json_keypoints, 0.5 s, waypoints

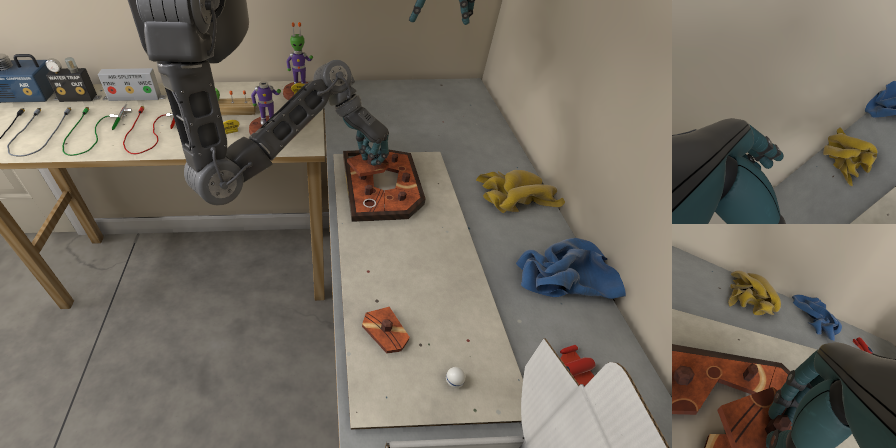R 398 -114 107, 0 -1 -100, 91 -42 0, 11, tips 16 32 124, 24 56 125, 7 59 126, -10 43 56. L 532 2 412, 0 0 -100, -100 0 0, 96, tips 15 12 123, 21 -106 124, 4 -106 125, -13 -107 122. Base. Camera 362 -1014 762, -4 71 -71, 100 6 0
{"right": {"points": [398.0, -113.5, 227.1, 383.9, -107.7, 107.1, 412.1, -121.0, 107.2], "thumb": [15.5, 31.6, 124.3], "index": [24.2, 56.3, 125.1], "middle": [6.8, 59.1, 125.6], "ring": [-10.3, 42.9, 56.0]}, "left": {"points": [532.4, 2.4, 531.7, 474.2, 2.4, 411.8, 590.2, 2.5, 411.6], "thumb": [15.1, 12.0, 123.1], "index": [21.1, -105.7, 124.2], "middle": [4.0, -106.3, 125.3], "ring": [-12.5, -106.9, 121.6]}, "base": [0.0, 0.0, 0.000]}

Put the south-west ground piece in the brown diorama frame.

{"right": {"points": [388.8, -24.4, 193.7, 381.1, -19.2, 73.6, 394.5, -34.1, 73.8], "thumb": [15.7, 46.4, 120.0], "index": [22.6, 50.5, 123.1], "middle": [6.0, 50.7, 122.0], "ring": [-10.3, 42.2, 56.1]}, "left": {"points": [532.4, 2.7, 531.7, 474.4, 2.6, 411.7, 590.4, 2.8, 411.6]}, "base": [-0.1, 0.0, 0.000]}
